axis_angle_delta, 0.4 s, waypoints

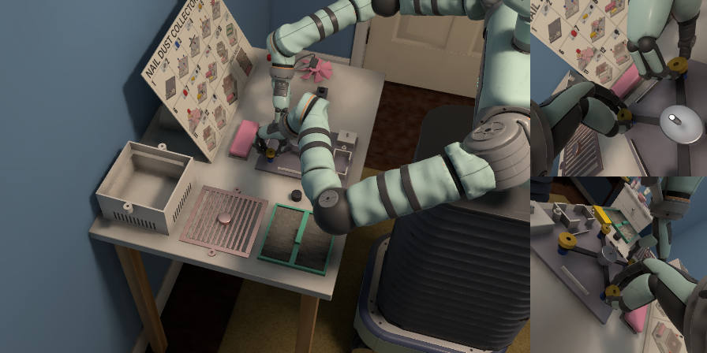R 535 -54 48, -1 -1 -100, -11 99 -1, 17, tips 13 24 104, 20 53 105, 5 54 105. L 536 56 47, -1 1 -100, -100 0 1, 17, tips 13 -23 104, 20 -52 105, 5 -53 105. Base. Camera 287 992 1166, 17 -60 -78, -96 -28 1

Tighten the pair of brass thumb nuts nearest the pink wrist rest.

right position: 0.0 0.0 0.0; rotation: 0.00 -0.01 -1.00 48.2; gripper: 0.2; thumb: 0.1 1.5 -0.5; index: -0.2 -0.9 -0.3; middle: 0.0 -0.6 -0.2
left position: -0.2 -0.1 0.0; rotation: -0.01 0.00 -1.00 49.1; gripper: 0.1; thumb: 0.0 -1.3 -0.3; index: -0.2 0.7 -0.1; middle: 0.0 0.8 -0.2
base: 0.0 0.0 0.0
